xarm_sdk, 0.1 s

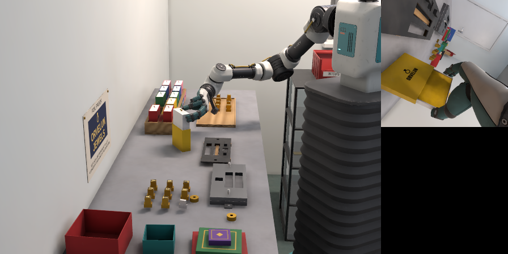R 537 -331 134, 96 3 -26, -3 100 0, 80, tips 15 -1 124, 24 94 126, 7 94 126, -10 43 56, -22 41 51. Base. Camera 1299 1328 738, -40 -85 -34, -90 43 0
arm.set_servo_cartesian([537.1, -331.5, 133.6, -178.9, 74.7, -177.3])
arm.set_gripper_position(708)
arm.move_thumb(15.0, -0.6, 124.3)
arm.move_index(23.5, 94.3, 125.8)
arm.move_middle(6.5, 94.4, 125.6)
arm.move_ring(-9.8, 42.9, 55.7)
arm.move_little(-21.8, 41.3, 51.2)
base.move(0.0, 0.0, 0.0)

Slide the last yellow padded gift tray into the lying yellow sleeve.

arm.set_servo_cartesian([536.8, -331.4, 121.0, -178.9, 74.7, -177.3])
arm.set_gripper_position(577)
arm.move_thumb(15.2, 12.8, 124.9)
arm.move_index(23.6, 86.4, 126.5)
arm.move_middle(6.4, 87.5, 125.5)
arm.move_ring(-9.9, 42.2, 56.0)
arm.move_little(-21.4, 41.3, 51.3)
base.move(0.0, 0.1, 0.0)
